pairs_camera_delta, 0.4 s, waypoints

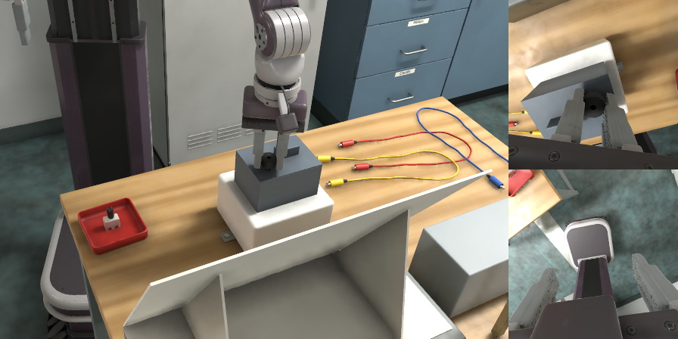R -441 -228 983, -7 76 65, -99 0 -10, 94. L 24 -18 949, -7 77 64, -100 -8 -1, 25. Camera 777, 7 -76 -64

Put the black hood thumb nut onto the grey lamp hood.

R: position x=-1 y=+0 z=+0 rotation rx=-0.5 ry=+0.0 rz=+0.0 | L: position x=-1 y=+3 z=+2 grip=-25
